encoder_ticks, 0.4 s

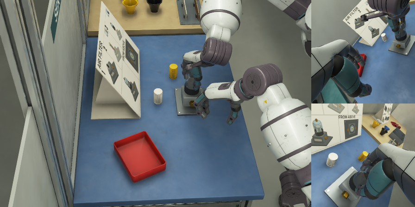R joints 157 14 -107 110 -82 105 -31, 635 36 971, -1 -1 -100, 47 -88 0, 46, tips 21 25 153, 30 91 155, 5 92 155. L joints 128 82 -56 131 96 -85 30, 545 319 1086, 0 0 -100, -93 37 0, 60, tips 21 -17 153, 30 -98 155, 6 -98 154. Torso joints 269. Camera 644 1313 2126, 7 -70 -71, -99 -11 1
3836,2210,832,3301,1110,3248,1700,46,21,25,153,30,91,155,5,92,155,3508,2979,1414,3537,3141,1084,2388,60,21,-17,153,30,-98,155,6,-98,154,269

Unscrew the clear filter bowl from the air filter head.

3813,2357,875,3458,855,3020,1201,31,24,60,143,29,67,149,6,79,151,3507,2980,1413,3537,3140,1085,2387,61,21,-17,153,30,-98,155,6,-98,154,270
